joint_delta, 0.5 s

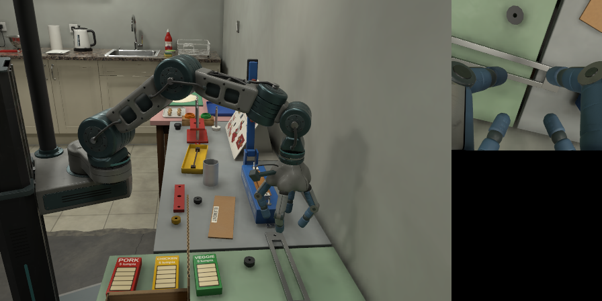R joints 79 -38 44 68 -1 68 -82, 456 -483 110, 0 1 -100, 75 66 1, 72, tips 0 -45 158, 45 0 158, 0 46 157, -45 0 158. Torso joints 568. Base. Camera -41 -1092 608, 43 82 -39, 89 -45 3

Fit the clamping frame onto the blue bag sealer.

R473603602413507483588501t500500500i500500500m500500500r501500499 B500500500
